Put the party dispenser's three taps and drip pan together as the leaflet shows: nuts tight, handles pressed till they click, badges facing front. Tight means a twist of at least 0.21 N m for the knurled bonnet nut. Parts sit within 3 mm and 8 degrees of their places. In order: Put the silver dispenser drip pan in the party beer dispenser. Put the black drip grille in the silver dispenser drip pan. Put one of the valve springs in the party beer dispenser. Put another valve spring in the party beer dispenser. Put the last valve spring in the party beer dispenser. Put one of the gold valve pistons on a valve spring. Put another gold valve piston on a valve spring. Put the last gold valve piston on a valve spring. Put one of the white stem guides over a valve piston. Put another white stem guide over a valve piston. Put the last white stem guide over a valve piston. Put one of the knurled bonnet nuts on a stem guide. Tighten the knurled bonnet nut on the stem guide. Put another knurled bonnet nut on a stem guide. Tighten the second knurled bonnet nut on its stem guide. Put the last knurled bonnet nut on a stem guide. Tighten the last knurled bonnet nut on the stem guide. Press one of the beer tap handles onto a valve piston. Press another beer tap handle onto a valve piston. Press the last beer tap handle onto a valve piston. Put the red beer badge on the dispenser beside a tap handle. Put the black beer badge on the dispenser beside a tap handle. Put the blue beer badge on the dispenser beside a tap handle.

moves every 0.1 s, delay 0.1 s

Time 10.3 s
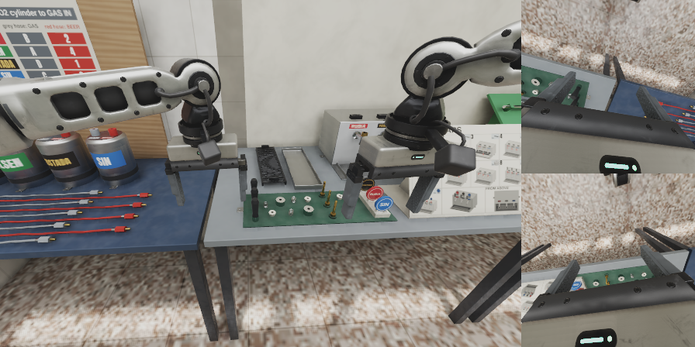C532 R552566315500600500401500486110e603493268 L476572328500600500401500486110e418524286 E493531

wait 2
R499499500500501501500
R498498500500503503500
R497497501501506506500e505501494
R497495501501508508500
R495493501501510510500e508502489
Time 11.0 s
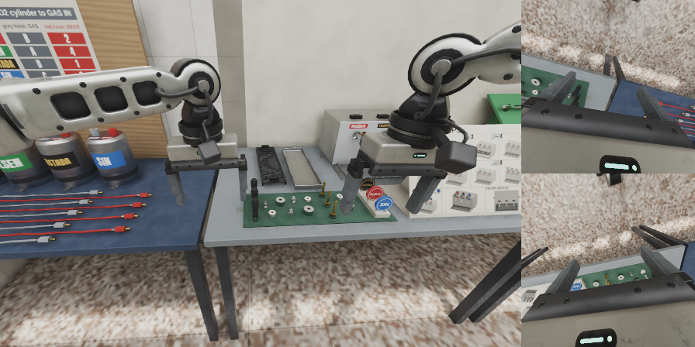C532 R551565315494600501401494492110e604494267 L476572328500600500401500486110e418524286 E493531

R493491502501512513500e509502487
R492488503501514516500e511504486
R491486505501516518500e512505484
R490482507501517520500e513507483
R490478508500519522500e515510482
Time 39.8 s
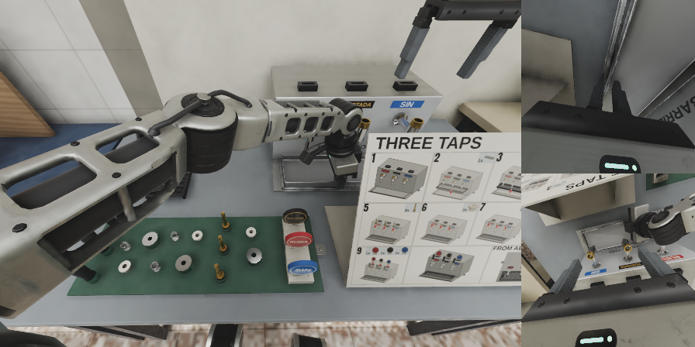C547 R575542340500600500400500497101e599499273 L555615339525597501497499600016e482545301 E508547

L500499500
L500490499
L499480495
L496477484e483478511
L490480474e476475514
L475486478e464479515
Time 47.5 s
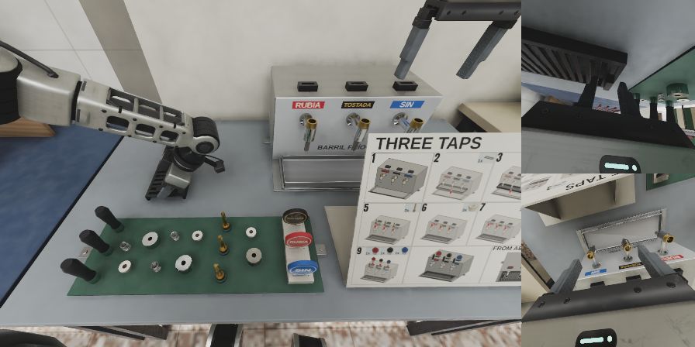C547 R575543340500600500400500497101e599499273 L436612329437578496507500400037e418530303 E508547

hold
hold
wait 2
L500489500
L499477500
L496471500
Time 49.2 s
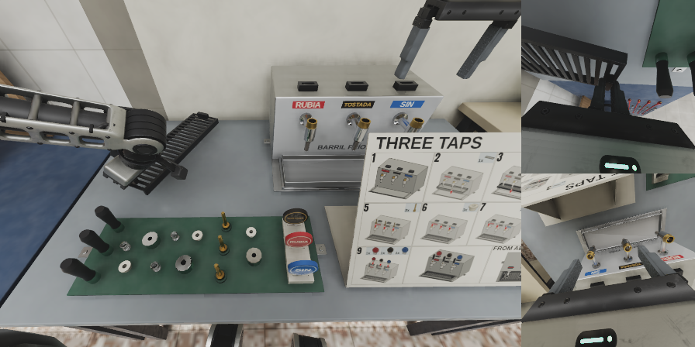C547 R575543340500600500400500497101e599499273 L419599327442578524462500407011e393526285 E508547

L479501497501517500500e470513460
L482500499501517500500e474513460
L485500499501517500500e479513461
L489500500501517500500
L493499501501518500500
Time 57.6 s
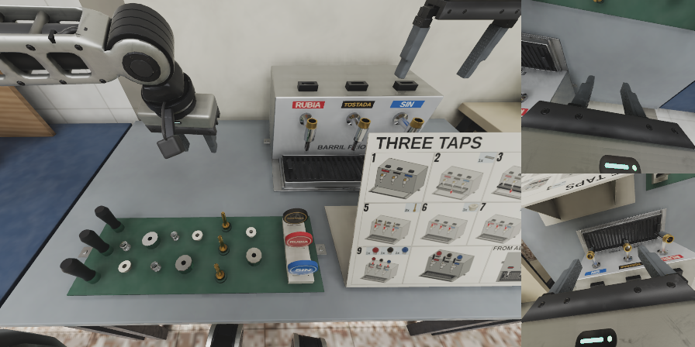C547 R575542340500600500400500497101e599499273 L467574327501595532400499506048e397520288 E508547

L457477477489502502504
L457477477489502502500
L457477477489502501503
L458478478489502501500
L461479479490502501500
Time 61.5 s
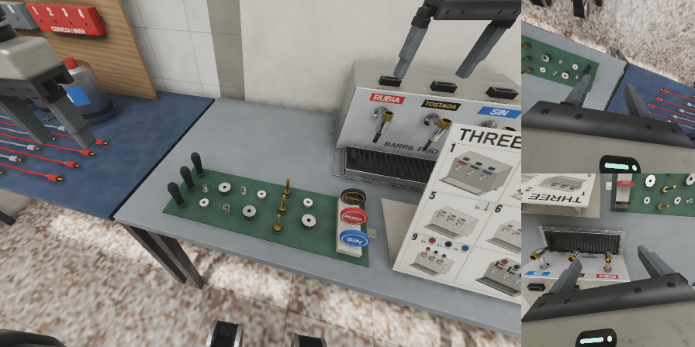C547 R575542340500600500400500497101e598499273 L429554305500600501401500512061e378526261 E508547

B511500576
B511500573
R501500500 L501500500 B510501568
B509501562
B508500554
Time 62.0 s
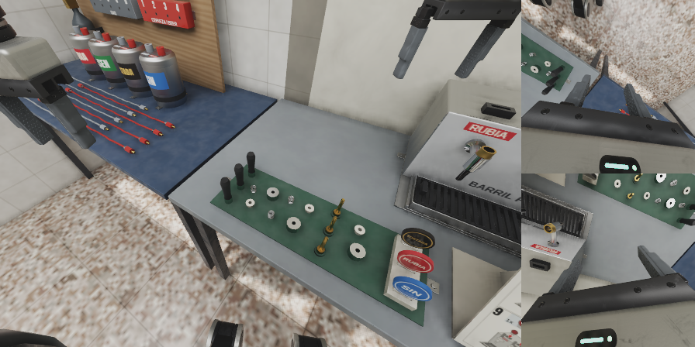C547 R575543340500600500400500496101e598499273 L429554305500600501401500512061e378526261 E508547

B507500544
B505500533
R501500499 L501500501 B503500523
B501500511
R502500499500501500500 L501500500500501500500
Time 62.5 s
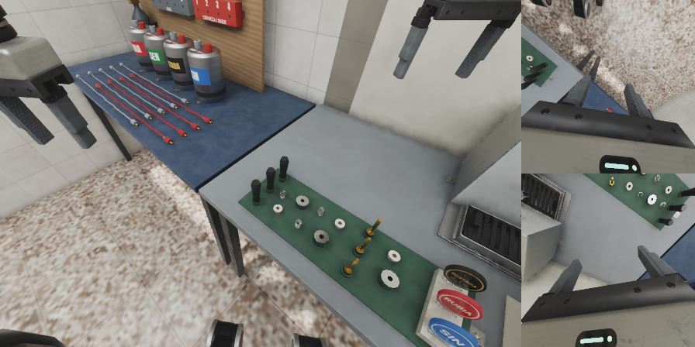C547 R575542340500600500400500496101e599499273 L429554306500600500401500512061e379526261 E508547

hold
hold
hold
hold
R500498500 L500498500
R500492500e500492500 L500492500e500492500
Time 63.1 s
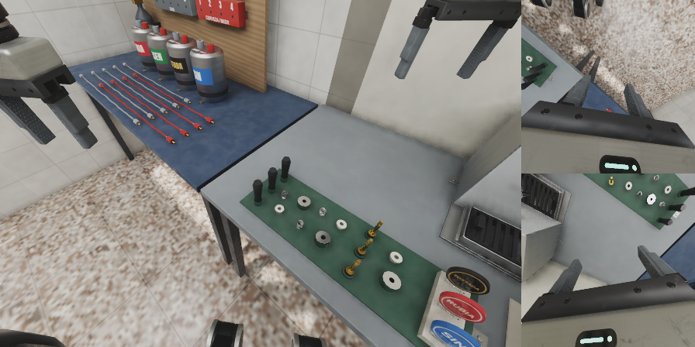C547 R575542340500600500400500497101e599499273 L429554306500600500401500512061e379526261 E508547

R500485500e500484500 L500485500e500484500
R500479500e500479500 L500479500e500479500
R500475500e499478500 L500475500e501478501
R500475500e499478500 L500475500e501478501
R500477500e499479500 L500477500e500479501
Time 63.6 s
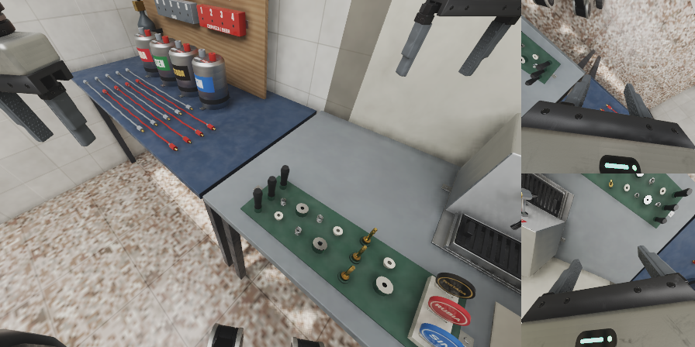C547 R575541340500600500400500497101e598500273 L429553306500600500401500513061e379527262 E508547

R500479500e500480500 L500479500e500479500
R500480500e500480500 L500480500e500479500
R500481500e500480500 L500480500e500480500
R500480500e500480500 L500481500e500481500
R500481500e500480500 L500482500e500481500
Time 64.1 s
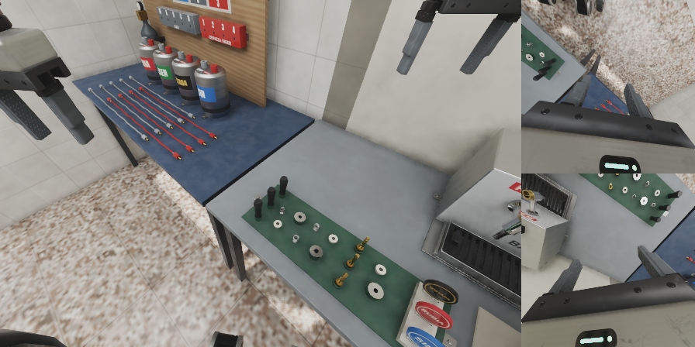C547 R575541340500600500400500497101e598500273 L429552306500600500401500513061e379526262 E508547

R500481500e500481500 L500481500e500481500
R500482500e501481500 L500481500e500481500
R500481500e501480500 L500481500e500480500
R500484500e501480500 L500484500e499480498
R500489500e502485500 L500489500e499485498
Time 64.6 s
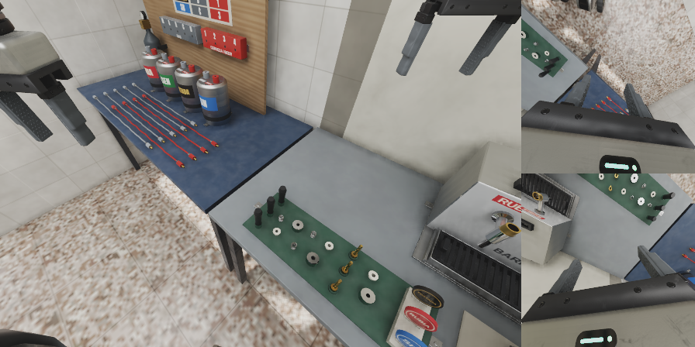C547 R575541340500600500400500497101e598500273 L429553306500600500401500512061e379527262 E508547

hold
hold
hold
hold
hold
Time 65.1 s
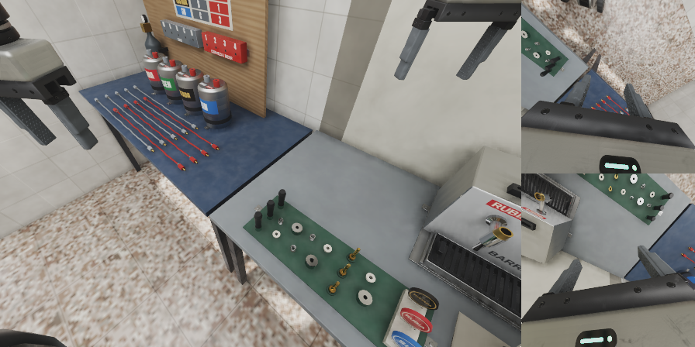C547 R575543340500600500400500497101e599500273 L429554306500600500401500512061e378526261 E508547

E497500
E480500
E451500
E417500
E389500
E373500
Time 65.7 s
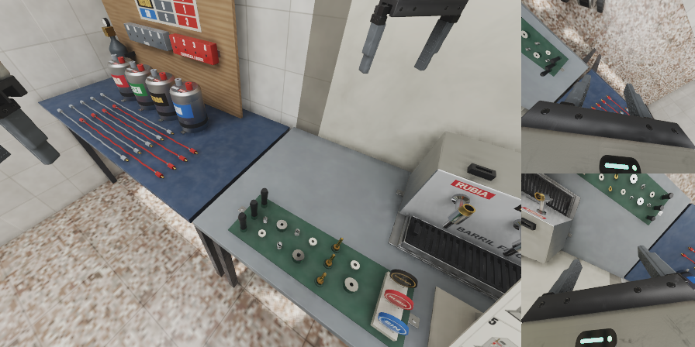C547 R555543351500600500402500480101e590500288 L417554292500600501400500496061e374526240 E498547

E373500
E388500
E418500
hold
hold
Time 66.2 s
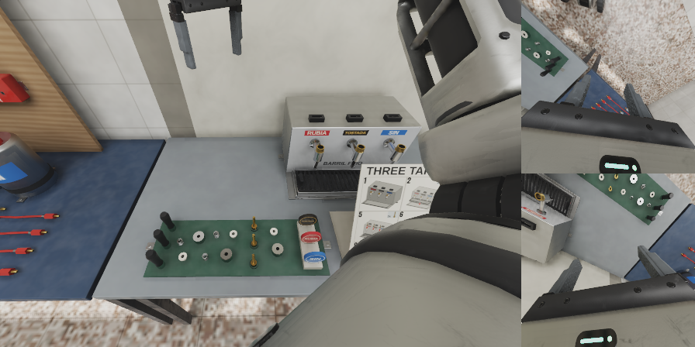C547 R472543358500600500432500426101e536500328 L394554229500600500422500438061e390526162 E462547

hold
hold
hold
hold
hold
R499511495500502500495
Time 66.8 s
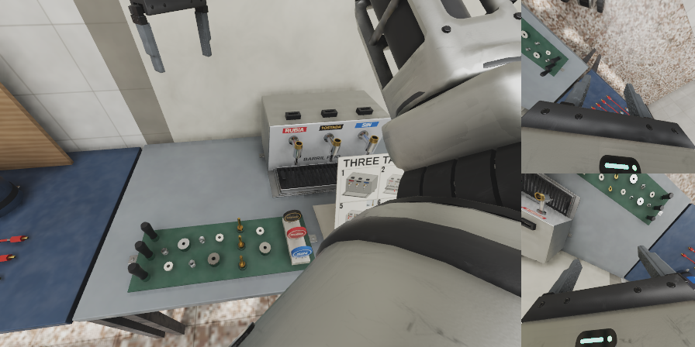C547 R463543355500600500438500422101e529500330 L394554222500600500426500432061e395526154 E458547

R499523490500505500487
R498535486500508500500
R497543483500510500492e506509505
R497548481500511500500e504510505
R497548480500511500492e502512505
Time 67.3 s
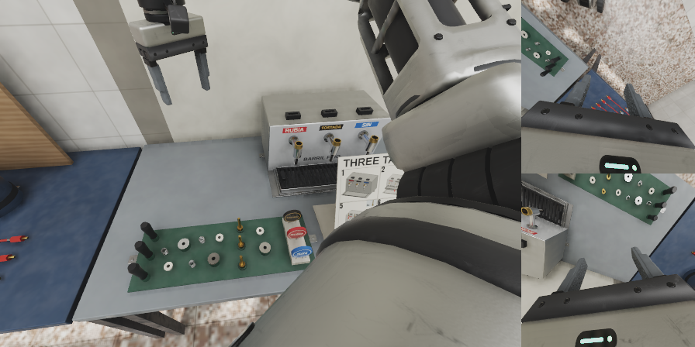C547 R462559348500600500428500431080e532503332 L394554222500600500426500432061e395526154 E458547

R497549480500511500500e498513505
R497549480500512500492e495513505
R497549480500512500500e493513504
R497549479500511501492e491515504
R497549479500511501500e488516503
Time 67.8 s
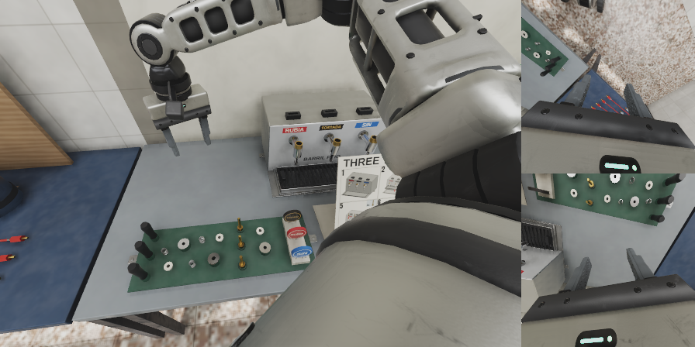C547 R460586337501600500415501448056e529510335 L394554222500600500426500432061e395526154 E458547

R497549480499511500493
R497549480499511500500e486526504
R497548480500511500492e486527503
R497548479500511501500e484528501
R497549480500511501492e485533500
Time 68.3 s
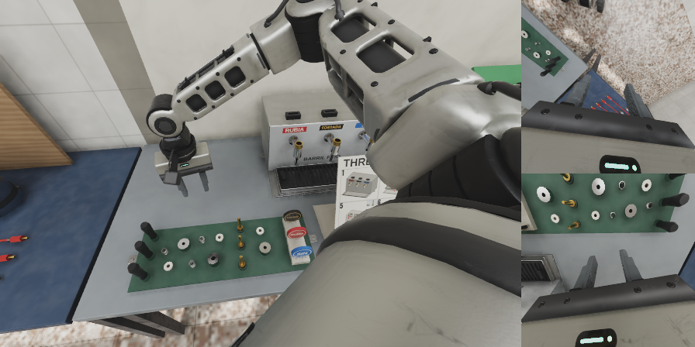C547 R459613326501600500406501467041e522522336 L394554222500600500426500432061e395526154 E458547

R497548481500511500500e484535498
R497544482500510500497
R497535485501508501500
R498525489501506501500
R499513495500503500500
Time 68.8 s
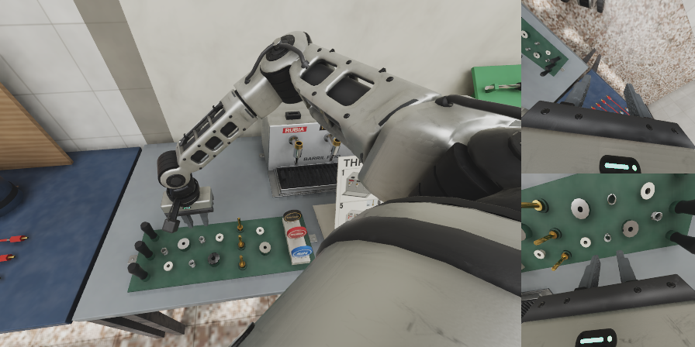C547 R457636317500600500401500485030e513538334 L394554222500600500426500432061e395526154 E458547

hold
hold
hold
hold
R501506496e502508500
R501514492e502516499
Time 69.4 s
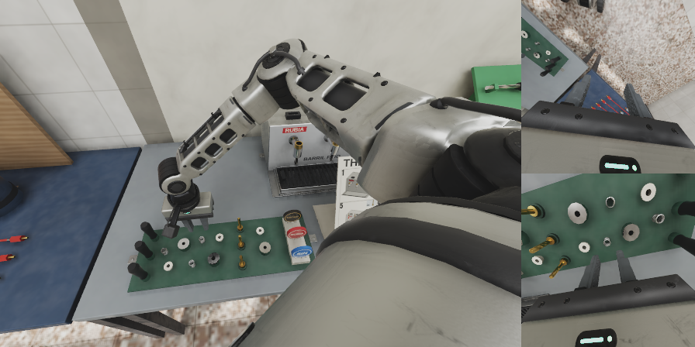C547 R457638316500600500401500486030e512540334 L394554222500600500426500432061e395526154 E458547

R501519492
R500520495
R500519497
R500516499
R500509500
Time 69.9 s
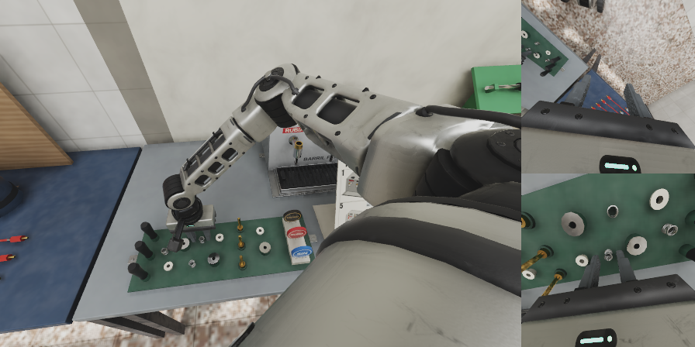C547 R458649313501600500401501486030e511549332 L394554222500600500426500432061e395526154 E458547

hold
hold
R500500500500500500470
hold
hold
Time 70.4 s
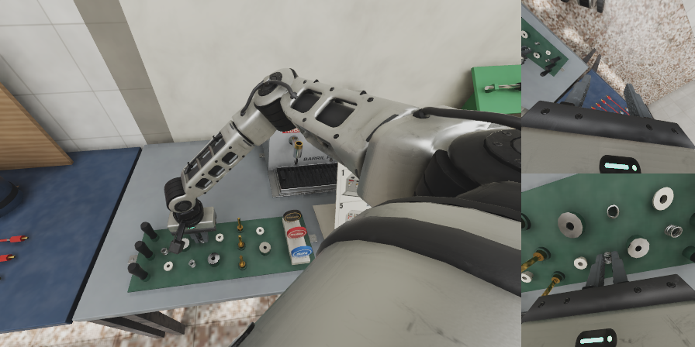C547 R458650313500600500401500486014e511550332 L394554222500600500426500432061e395526154 E458547

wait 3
R501488500
R505476502
R518470509
R531471516e536475515
R540473520e545477514
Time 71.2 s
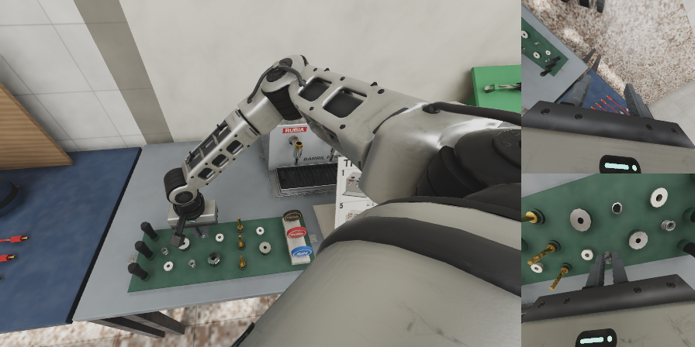C547 R461642314500600500401500486014e516544335 L394554222500600500426500432061e395526154 E458547

R543475520e554485511
R544476521
R544476522
R544477522e557492497
R545479522e559498491
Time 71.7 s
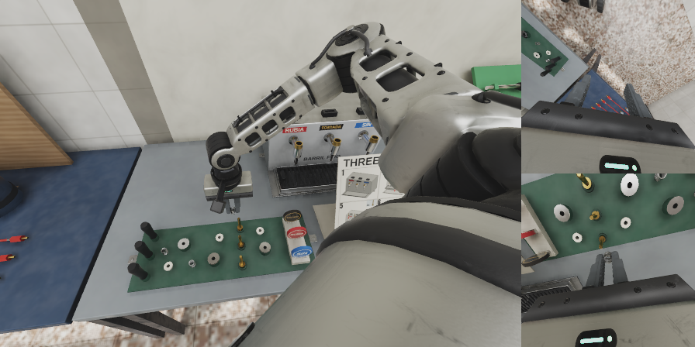C547 R484627326500600500401500486014e544535340 L394554222500600500426500432061e395526154 E458547

R546481522e556496486
R545482522
R546483523
R547485523
R547486523
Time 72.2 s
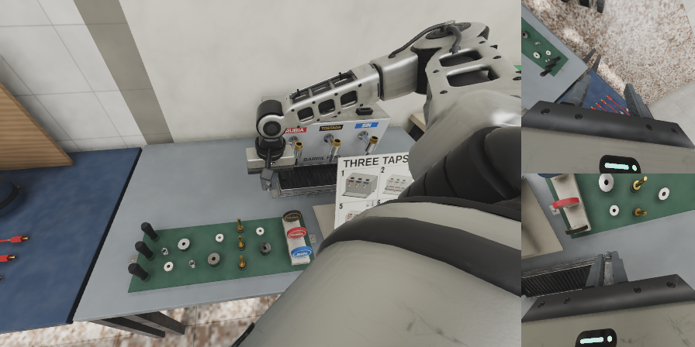C547 R508617339500600500401500486014e575534332 L394555222500600500426500432061e395526154 E458547

R547487523
R547488524
R547488524
R547488523e524510473
R548488523e520513475
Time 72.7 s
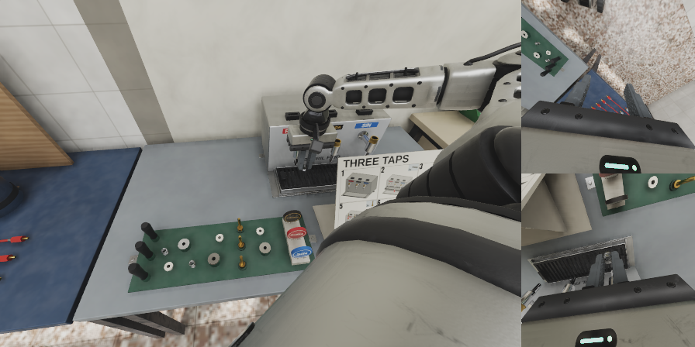C547 R534610352500600500401500486014e595537318 L394555222500600500426500432061e395526154 E458547

R548488523e515510480
R547487524
R547488524
R547488523
R548488523
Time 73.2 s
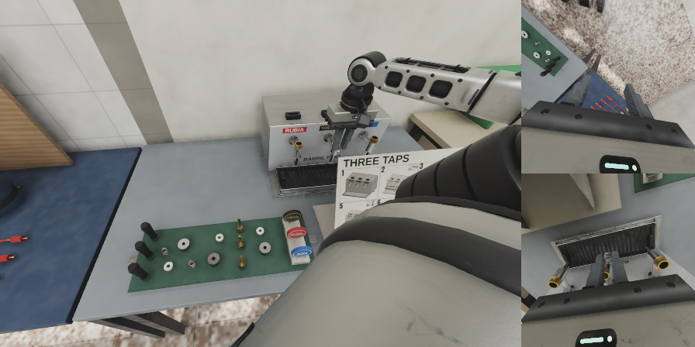C547 R560603365500600500401500486014e603541308 L394554222500600500426500432061e395526154 E458547

R548487524
R546488523
R543489522e495500508
R534491518
R524493513
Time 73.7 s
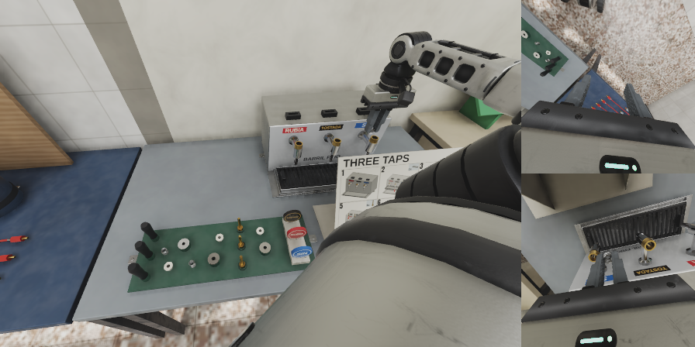C547 R585596378500600500401500486014e603541308 L394554222500600500426500432061e395526154 E458547

R513496507
hold
hold
hold
R499509501
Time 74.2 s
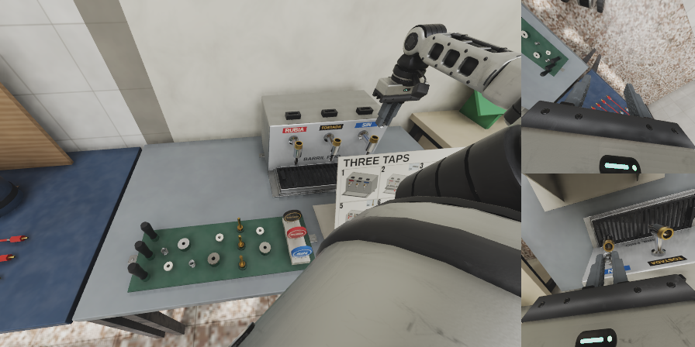C547 R592594381500600500401500486014e601540310 L394554222500600500426500432061e395526154 E458547

R500517501
R500520501
R500518500
R500515500
R500511500
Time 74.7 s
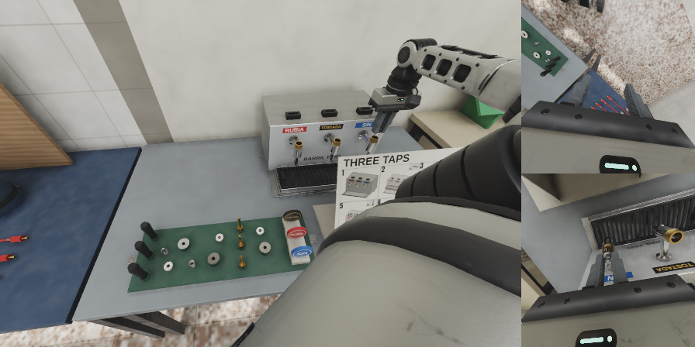C547 R592602382501600500401501486014e601540310 L394554222500600500426500432061e395526154 E458547

R500506500
hold
hold
R500502500500500500510
hold
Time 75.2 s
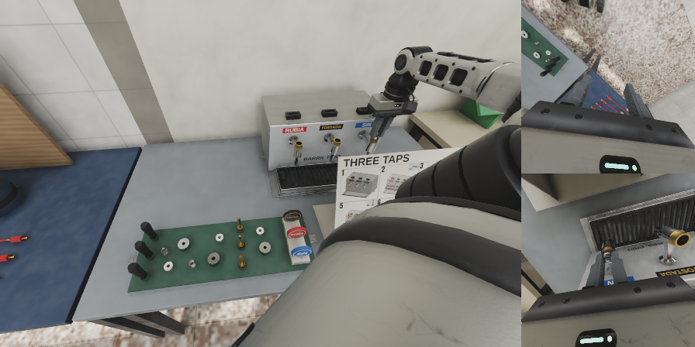C547 R592605382500600500401500486014e601540311 L394554222500600500426500432061e395526154 E458547

R499491499
R494481497
R478486490500496500500
R462496483500493500500
R454504479500491500500e504505493
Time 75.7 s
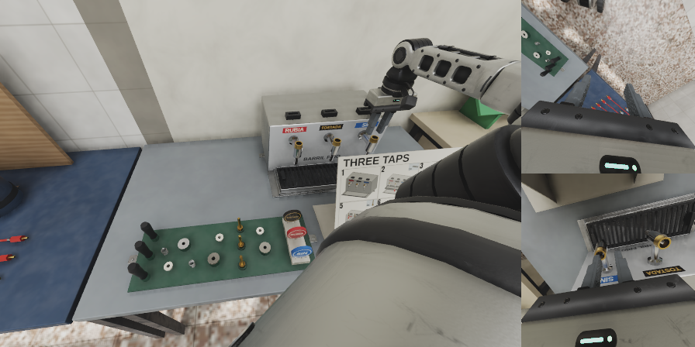C547 R585600379500600500402500482024e602540309 L394554222500600500426500432061e395526154 E458547

R452507478499491500500e501504498
R451508478499491501500
R451509478500491501500
R452509478500491501500
R452509478499491500500
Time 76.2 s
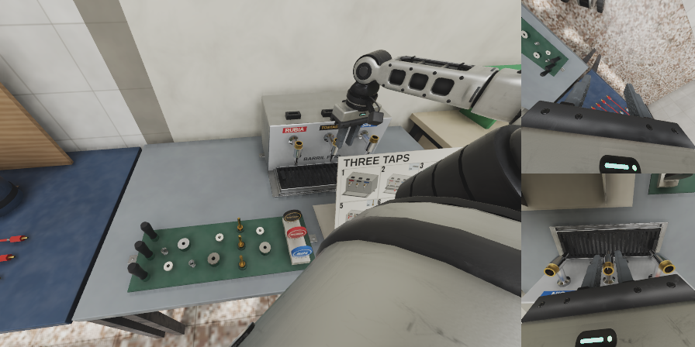C547 R559604366500600501406501466024e602541308 L394554222500600500426500432061e395526154 E458547

R451509478499491500500
R451509478500491501503
R452509478500491501500
R452508478500491500500
R452508478500491500500
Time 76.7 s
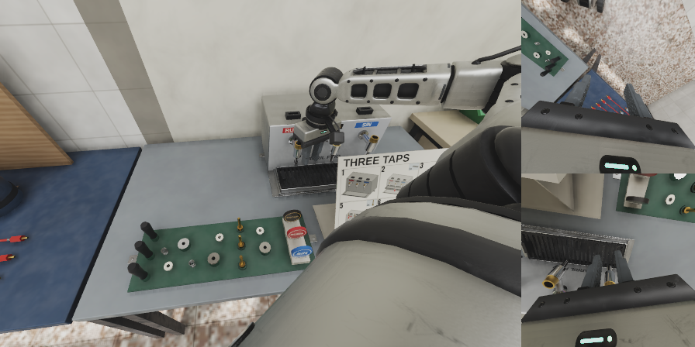C547 R533609354500600500413501450024e595537318 L394554222500600500426500432061e395526154 E458547

R452509478499491501500e468490527 Le500501500
R452508478499491501500
R452507479500491500500
R452509478500491500500
R452509479500491501500
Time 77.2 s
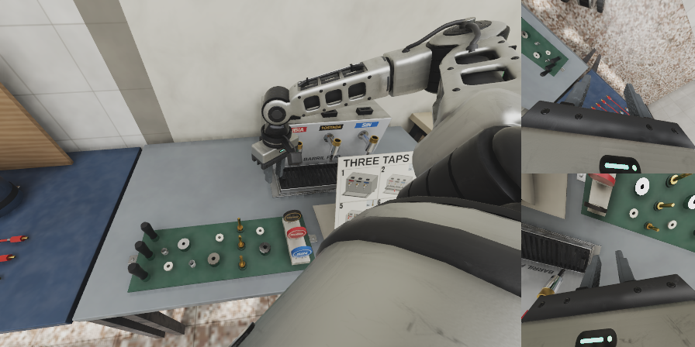C547 R507614341501600500423501436027e576533332 L394554222500600500426500432061e395526155 E458547

R452508478500491501500e450496517
R451508478500491501500
R452508478500491500500
R452509478500491500500
R452508479500491501500
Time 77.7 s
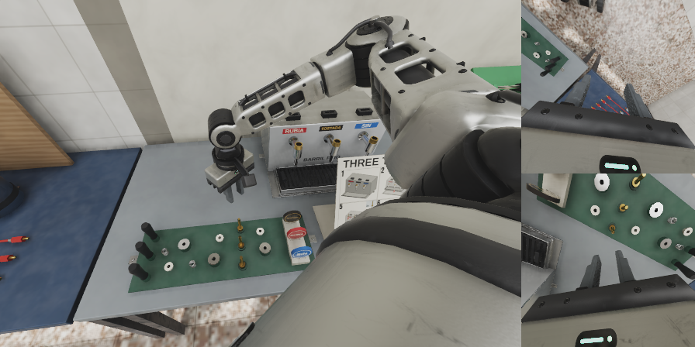C547 R481619329501600500435501424027e548533340 L394555222500600500426500432061e395527154 E458547

R452508478500491501500e449507498
R452508478500491501500e447506492
R452508478500491500503e451507489
R452508478500491500500e452510485
R452508479500491501500e455512482
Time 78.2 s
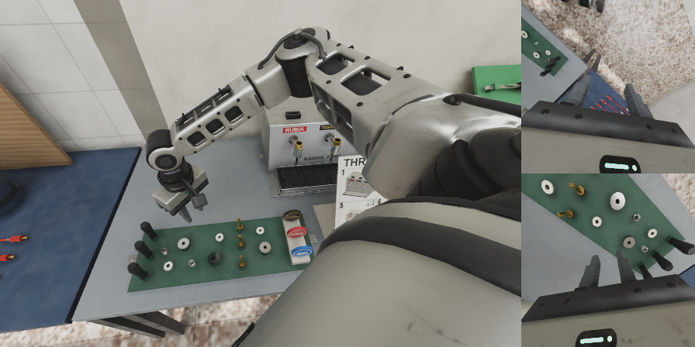C547 R455623316501600500449500414030e519536337 L394554222500600500426500432061e395526155 E458547

R454508479500492501500e458512479
R456508480500492501500e461513477
R465507484500493500500e470511479
R476504489500495500500e479508484
R487501495
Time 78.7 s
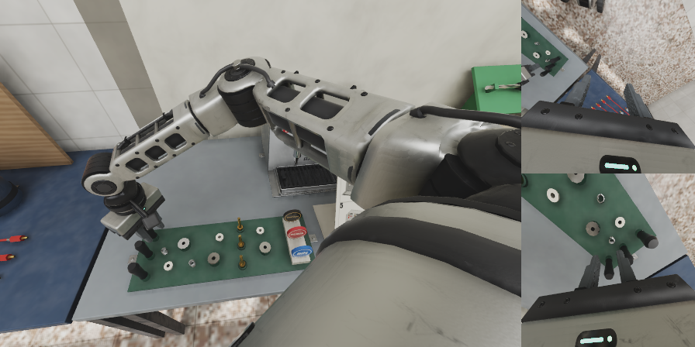C547 R433627305501600500462500408030e497544325 L394554222500600500426500432061e395526155 E458547

hold
hold
hold
R500500501
R500502501
R501509500
